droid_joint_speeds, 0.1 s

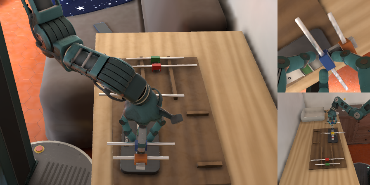R joints 39 29 78 37 -95 107, 489 -259 126, 0 -7 -100, -76 -65 4, 33, tips 0 -26 152, 22 13 152, -21 12 152. Torso joints 813. Camera 596 -924 916, -13 72 -68, 98 20 2

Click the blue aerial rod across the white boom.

[0.00, 0.01, -0.01, 0.00, 0.00, 0.00, 0.75, 0.000, 0.010, -0.003, 0.000, 0.000, 0.000, 0.000, 0.000, 0.000, 0.000]
